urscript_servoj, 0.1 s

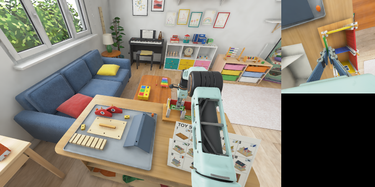R joints -4 59 -6 60 6 61 86, 677 6 171, 0 0 -100, 100 3 0, 5. Torso joints 443. Base. Camera 3 154 810, 75 17 -63, 22 -98 0
servoj([-0.0653, 1.0352, -0.1124, 1.0514, 0.1094, 1.0646, 1.4996])
rq_move(247)
set_torso([0.443])
set_base([0.000, 0.000, 0.0000])

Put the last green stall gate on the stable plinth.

servoj([-0.0654, 1.0417, -0.1122, 1.0534, 0.1103, 1.0557, 1.4991])
rq_move(255)
set_base([0.000, 0.000, 0.0003])
